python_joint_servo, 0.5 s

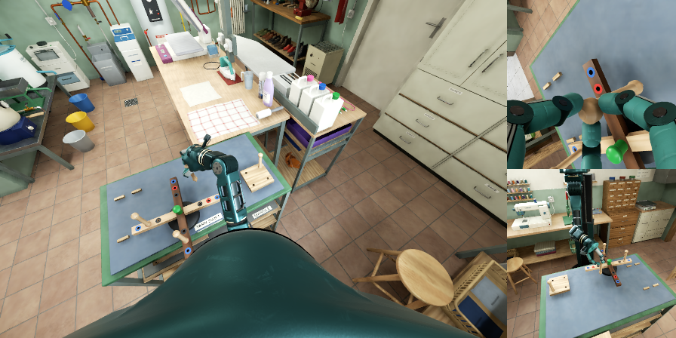R joints -12 15 115 47 -64 157, 521 243 232, 27 59 -76, -58 -53 -62, 17, tips 0 -18 152, 14 8 152, -15 8 151. Torso joints 758. Base. Camera 102 -4 793, 57 -3 -82, -5 -100 0
arm.servo_j([-0.206, 0.259, 2.014, 0.817, -1.116, 2.741])
arm.gripper.move(0.017)
arm.move_thumb(0.000, -0.018, 0.152)
arm.move_index(0.014, 0.008, 0.152)
arm.move_middle(-0.015, 0.008, 0.151)
torso.move(0.758)
base.move(0.000, 0.000, 0.000)

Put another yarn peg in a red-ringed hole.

arm.servo_j([-0.439, 0.349, 1.899, 0.694, -1.020, 2.813])
arm.gripper.move(0.003)
arm.move_thumb(0.000, 0.003, 0.140)
arm.move_index(-0.012, -0.007, 0.133)
arm.move_middle(0.011, -0.007, 0.133)
